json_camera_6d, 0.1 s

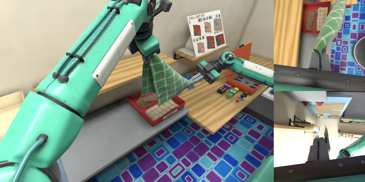R 262 -43 734, -85 51 -9, 48 72 -50, 2. L 32 -109 506, 18 37 91, 49 77 -41, 2. Base. Camera 1605, -1 -79 -61
{"right": {"position": [0.262, -0.043, 0.734], "rotation": [0.190, 0.466, 0.864, 0.483, 0.722, -0.496], "gripper": 0.002}, "left": {"position": [0.032, -0.109, 0.506], "rotation": [0.853, -0.520, 0.041, 0.489, 0.770, -0.409], "gripper": 0.002}, "base": [0.000, 0.000, 0.000]}

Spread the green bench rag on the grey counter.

{"right": {"position": [0.253, -0.027, 0.738], "rotation": [0.190, 0.534, 0.824, 0.458, 0.694, -0.556], "gripper": 0.000}, "left": {"position": [0.041, -0.118, 0.506], "rotation": [0.888, -0.454, 0.071, 0.444, 0.807, -0.388], "gripper": 0.000}, "base": [0.000, 0.000, 0.000]}
